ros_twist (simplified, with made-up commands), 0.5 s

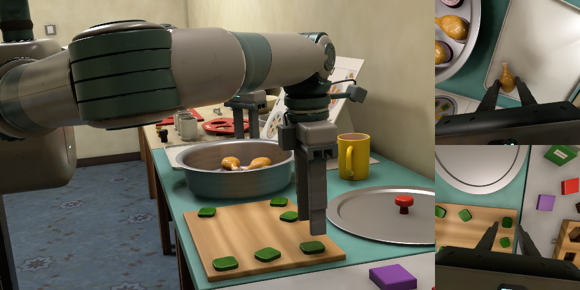R 522 -420 65, 0 0 -100, -5 -100 0, 52. L 584 231 24, 0 0 -100, -48 88 0, 45. Base. Camera 244 -1159 391, 17 96 -24, 98 -20 -7

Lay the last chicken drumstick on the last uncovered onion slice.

right_twist: {linear: {x: 0.000, y: 0.000, z: 0.000}, angular: {x: 0.00, y: 0.00, z: 0.00}}
right_gripper: {position: 0.052}
left_twist: {linear: {x: -0.015, y: -0.020, z: 0.115}, angular: {x: 0.00, y: 0.00, z: 0.14}}
left_gripper: {position: 0.041}
cmd_vel: {linear: {x: 0.000, y: 0.000}, angular: {z: 0.000}}
